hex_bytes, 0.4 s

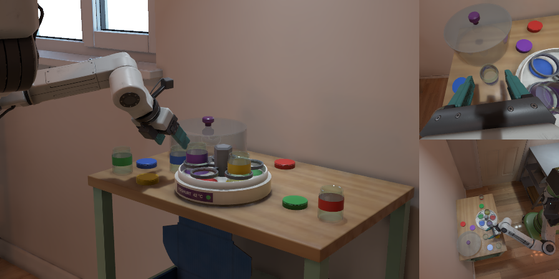R -95 377 1425, 40 69 60, 84 0 -55, 68. Camera 469, 0 25 97, 100 0 0

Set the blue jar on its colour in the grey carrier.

7F97EF94980080080046B
